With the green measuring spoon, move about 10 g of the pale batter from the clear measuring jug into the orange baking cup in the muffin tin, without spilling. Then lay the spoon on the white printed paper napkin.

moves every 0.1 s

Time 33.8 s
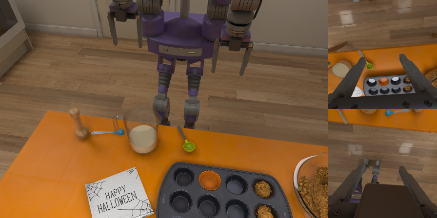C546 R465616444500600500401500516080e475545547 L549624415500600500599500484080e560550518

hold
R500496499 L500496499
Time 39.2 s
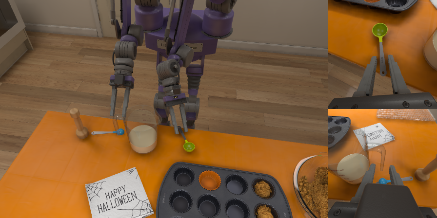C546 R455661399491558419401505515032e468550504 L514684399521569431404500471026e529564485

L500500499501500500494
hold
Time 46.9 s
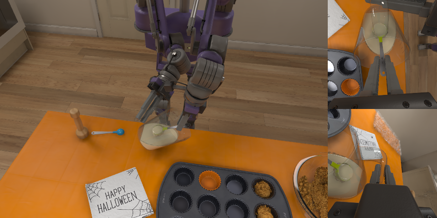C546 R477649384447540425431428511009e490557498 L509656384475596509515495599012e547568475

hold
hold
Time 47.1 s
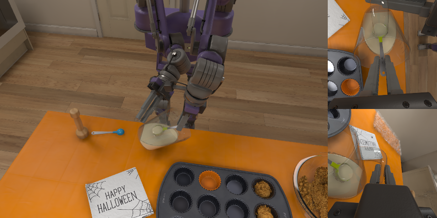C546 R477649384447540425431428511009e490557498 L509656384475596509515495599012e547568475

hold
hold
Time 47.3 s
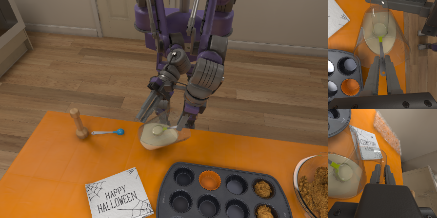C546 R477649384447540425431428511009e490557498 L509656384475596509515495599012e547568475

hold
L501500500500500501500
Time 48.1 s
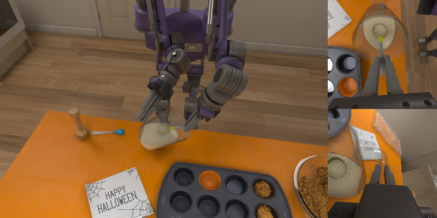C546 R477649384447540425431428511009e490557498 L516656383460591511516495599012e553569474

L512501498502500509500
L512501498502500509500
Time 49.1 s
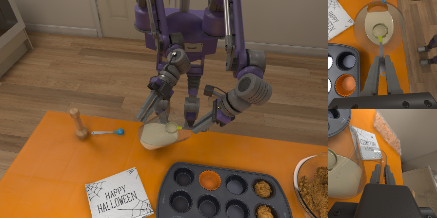C546 R477649384447540425431428511009e490557498 L522657382446583514517495598012e560572471

hold
hold
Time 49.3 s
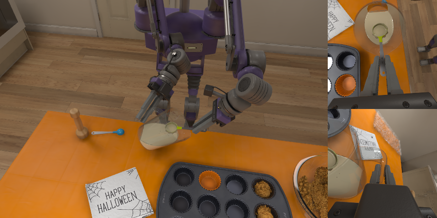C546 R477649384447540425431428511009e490557498 L522657382446583514517495598012e560572471

hold
L492501502499500494500
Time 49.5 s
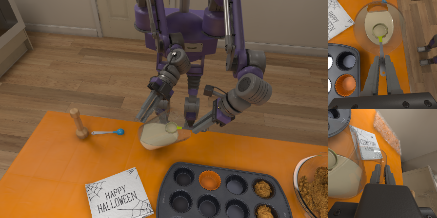C546 R477649384447540425431428511009e490557498 L522657382446583513516495599012e560572471

L484503503498500488500
L477504504497500484500
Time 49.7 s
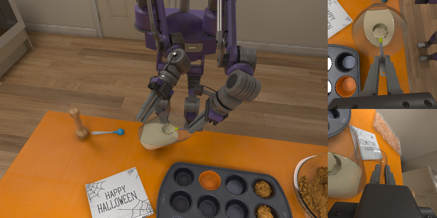C546 R477649384447540425431428511009e490557498 L518658382455589512516495599012e557571472

L477505504497499484500
L480507503498499486500
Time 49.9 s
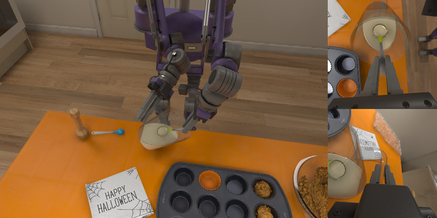C546 R477649384447540425431428511009e490557498 L513659383466594510515495599012e552569473

L484510503498500489500
L486511502499500492500
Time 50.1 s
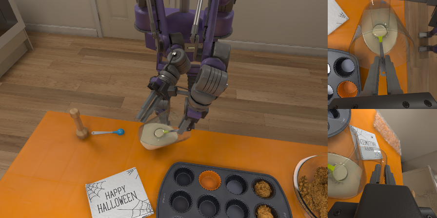C546 R477649384447540425431428510009e490557498 L510661384473596509514495599012e548570474

L488511502499500494500
L493506501
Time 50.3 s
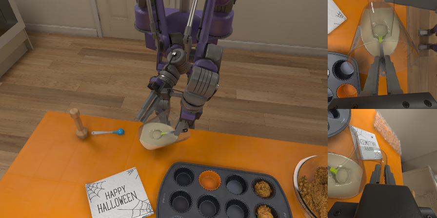C546 R477649384447540425431428511009e490557498 L507664384477597509514494599012e546571474

hold
L500500500500500500500
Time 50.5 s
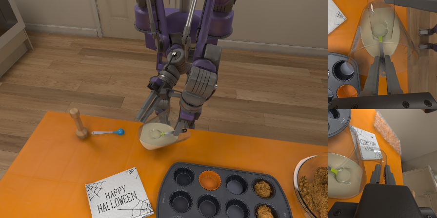C546 R477649384447540425431428511009e490557498 L507664384477597509514495599012e546571474

L500500500
L501498500501500504500
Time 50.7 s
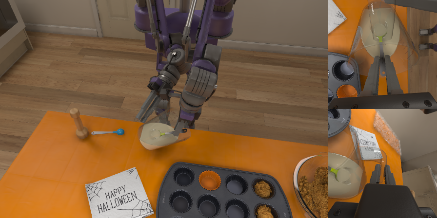C546 R477649384447540425431428511009e490557498 L507664384477597509514494599012e546571474

L502495500501500507500
L504492500501500507500
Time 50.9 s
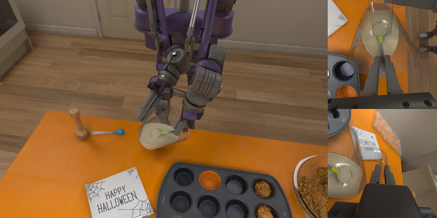C546 R477649384447540425431428510009e490557498 L508662384471595509514495599012e547571473

L504489500501500505500
L503488499
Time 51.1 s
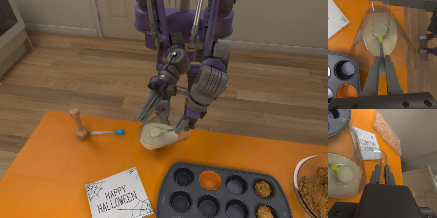C546 R477649384447540425431428511009e490557498 L508660384468594510515494599012e548570474

L503489499500500501500
hold
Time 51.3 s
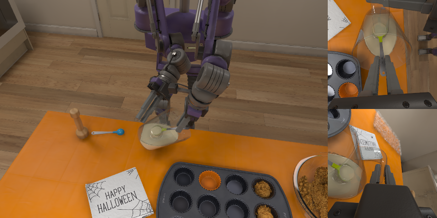C546 R477649384447540425431428511009e490557498 L509658384468594510515494599012e549569474

L501498500
hold
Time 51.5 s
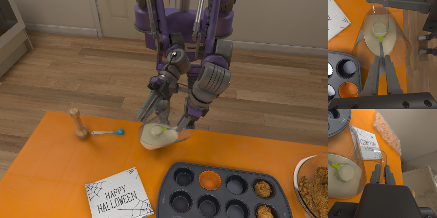C546 R477649384447540425431428511009e490557498 L509658384468594510515494599012e549569474

hold
hold
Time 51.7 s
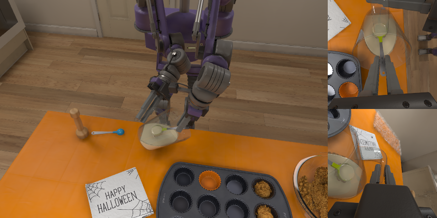C546 R477649384447540425431428511009e490557498 L509658384468594510515494599012e549569474

hold
hold
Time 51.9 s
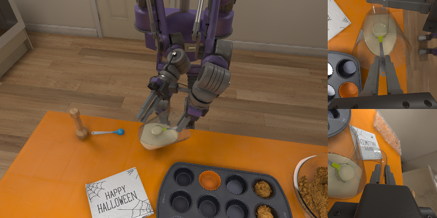C546 R477649384447540425431428511009e490557498 L509658384468594510515494599012e549569474

L501499500500500501500
L507499499501500504500
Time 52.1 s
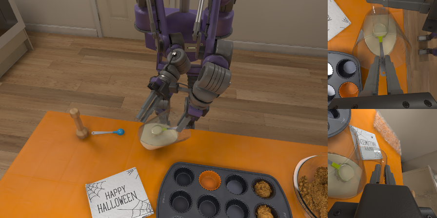C546 R477649384447540425431428511009e490557498 L509657384467594510515495599012e549569474

L513499498501500507500
L516499498501500509500
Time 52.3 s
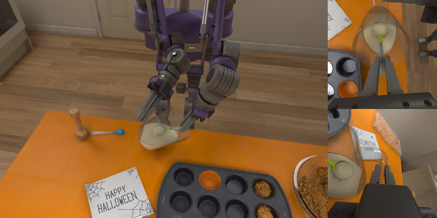C546 R477649384447540425431428511009e490557498 L513657383461592511515495599012e551569474

L516499498501500509500
L515499498502500509500
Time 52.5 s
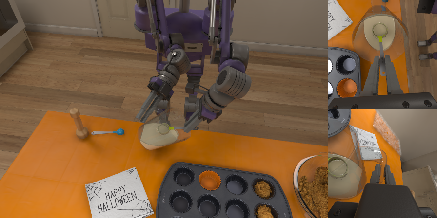C546 R477649384447540425431428511009e490557498 L516657383455589511515495599012e554569473

L515499498502500508500
L515499498501500508500
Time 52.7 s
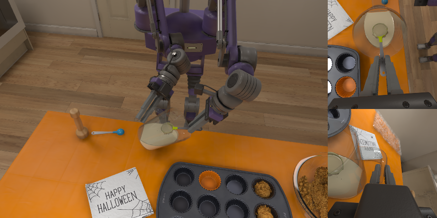C546 R477649384447540425431428511009e490557498 L519657382450586513516495599012e557570472

L513499498501500508500
L508500499501500505500
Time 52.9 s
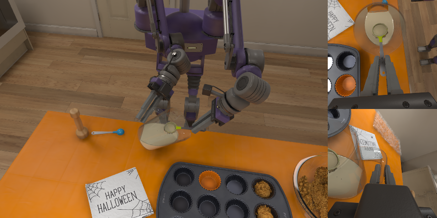C546 R477649384447540425431428511009e490557498 L522657382446583513516495599012e559571471

L502500500
hold
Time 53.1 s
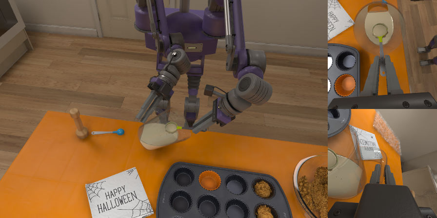C546 R477649384447540425431428511009e490557498 L522657382445583513516495599012e560572471

hold
hold
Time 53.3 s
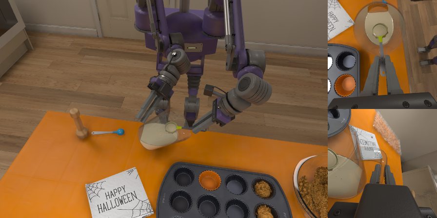C546 R477649384447540425431428511009e490557498 L522657382445583513516495599012e560572471

hold
hold
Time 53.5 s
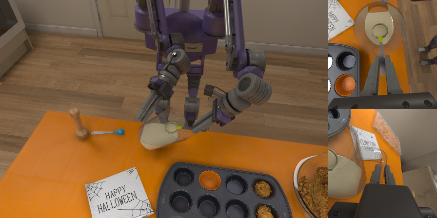C546 R477649384447540425431428511009e490557498 L522657382445583513516495599012e560572471

hold
hold
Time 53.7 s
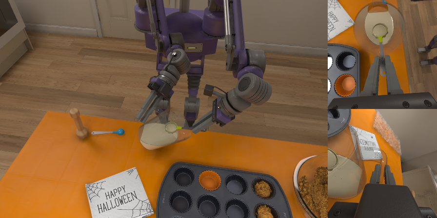C546 R477649384447540425431428511009e490557498 L522657382445583513516495599012e560572471

hold
hold
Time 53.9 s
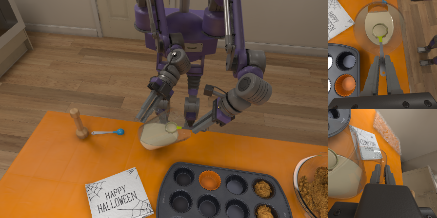C546 R477649384447540425431428511009e490557498 L522657382445583513516495599012e560572471

hold
hold
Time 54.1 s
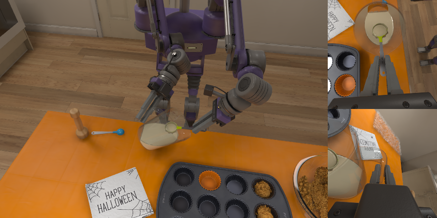C546 R477649384447540425431428511009e490557498 L522657382445583513516495599012e560572471

hold
hold
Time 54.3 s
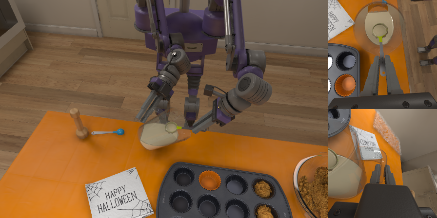C546 R477649384447540425431428511009e490557498 L522657382445583513516495599012e560572471

hold
R500500500500500499500 L511499498
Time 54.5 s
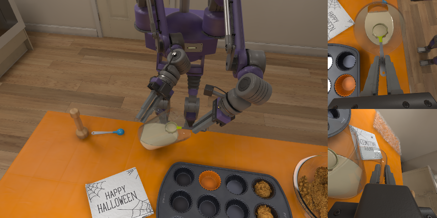C546 R477649384447540425431428511009e490557498 L522657382445583513516495599012e560572471

R500500500500500498500 L522497496500500501500
L530496495
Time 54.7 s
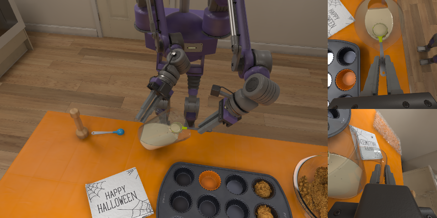C546 R477649384447540425431429511009e490557498 L528656381445582513516495599012e562572471

L532496495500500501500
L533496495500500501500
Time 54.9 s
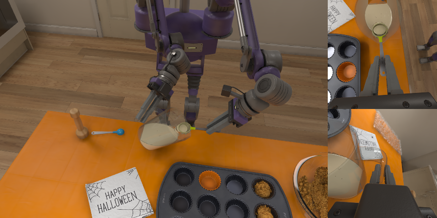C546 R477649384447540425431429511009e490557498 L535655380444582513516495599012e565573470

L533497494500498501500
L529501490500493501500
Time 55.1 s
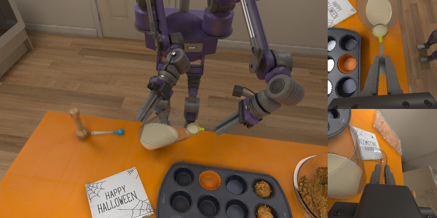C546 R477649384447540425430429510009e490557498 L542655378443581512514495599012e568574470

L525507485500488501500
L519511483500484501500
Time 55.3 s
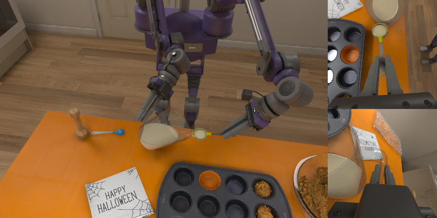C546 R477649384447540425431429511009e490557498 L547657375442581506504495600012e571576469

R500500500500500499500 L512513483500482500500
R496501501499500496500 L508514483500481500500
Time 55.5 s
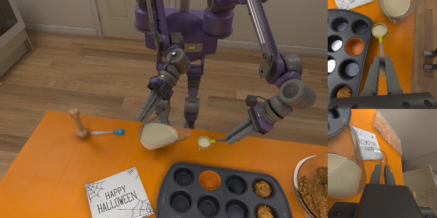C546 R477649384448541425430429510009e490557498 L549660371441581498490495599012e572576469

R491502502499500493500 L507515482500481500500
R487503503499500491500 L507515482499481500500
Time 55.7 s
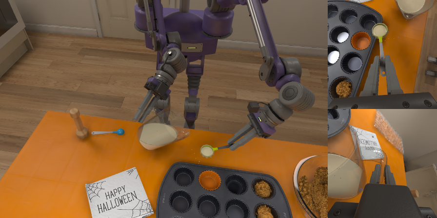C546 R474650384450543425426434511009e489556499 L551663367442581490476495597012e573577469

R484504503498500490500 L506514482499481500500
R481506503498500488500 L505514482500481500500
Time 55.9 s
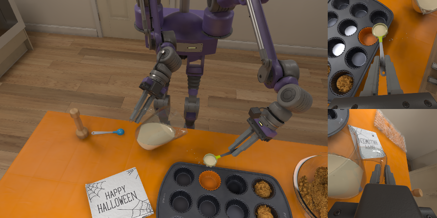C546 R471651385454545424421440512009e486555499 L552666363444581482463495593012e573577469

R480508503498500486500 L504513482500482499500
R479510504498500485500 L502508486499486494500
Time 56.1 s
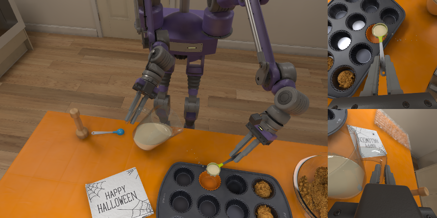C546 R466653385459549423415448512009e483554500 L553669360448582475451495587012e573578468

R478511505497500484500 L500502491498491489500
R477513505497500484500 L498497496499495484500
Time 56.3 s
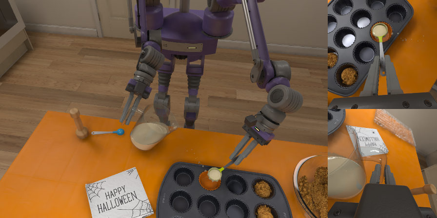C546 R461656386465552422410459513009e479553500 L553669358457586472446501584012e570576469

R478514504498500483500 L498493498499498482500
R480515503498500483500 L497492500499500481500
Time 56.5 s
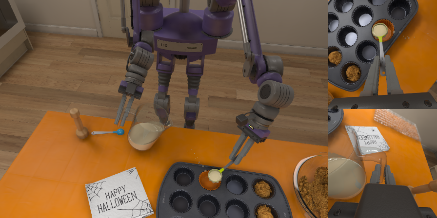C546 R457659387471555422405470514009e476553500 L552667358469591471446509584012e567573470

R481515503497500484500 L497492500499500481500
R483515504497500485500 L496492500499500481500
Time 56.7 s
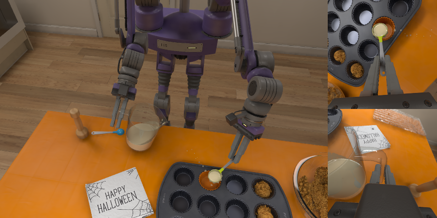C546 R453662387478556420403482514009e472555499 L552666358483594471448517584012e563570472

R486515503498501485500 L495492501499500481500
R490514502498501487500 L495493501499500481500
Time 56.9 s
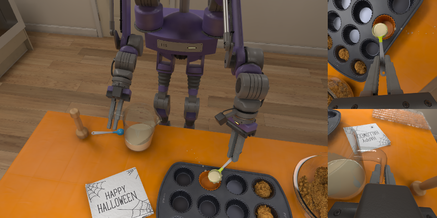C546 R450666388483557420401492515009e469556497 L550664358496595470451524584012e559569473

R492512501498500488500 L494493500499500481500
R494510501499500490500 L493493500500500481500
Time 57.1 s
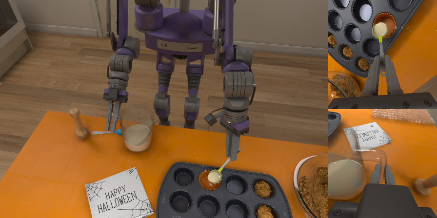C546 R448668388488557419401500515009e466558496 L549663358509595470455531584012e556569473

R496508501499500492500 L491494501500500481500
R499505501499500495500 L491494501499500481500
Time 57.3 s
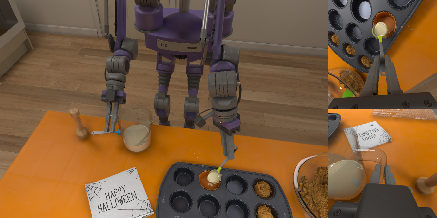C546 R448670388491557418401505514009e465559495 L547662358522593470460537584012e551570473

R499502500500500498523 L490495500499500481500
R500501500 L490495500499500481500
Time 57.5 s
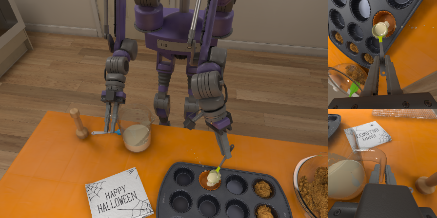C546 R447670388491557419401505514019e464560495 L545660358535589470465542584012e547572472

L489496500499500481500
L489496501499500480500
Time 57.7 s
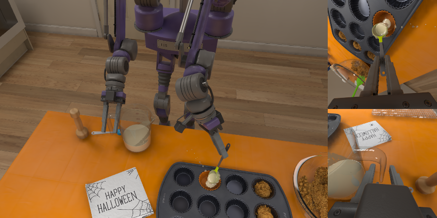C546 R447670388491558419401505515032e464560495 L543660358547583469472547583012e543575472

L489497501499500480500
L488498500499500481500
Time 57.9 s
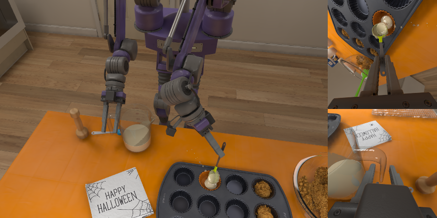C546 R448670388491558419401505515032e464560495 L540659358559575468479552583012e538580471

R500499502 L488499500500500481500
R501493510 L488499501500499482500
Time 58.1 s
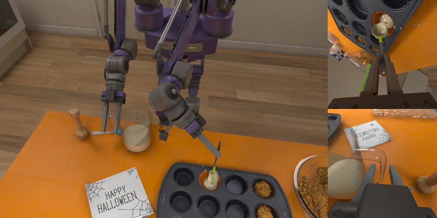C546 R448670389491558419401505515032e464560495 L538659358568566469486554583012e534586470

R502486519 L490499501499500485500
R503480527 L494499501499500491500
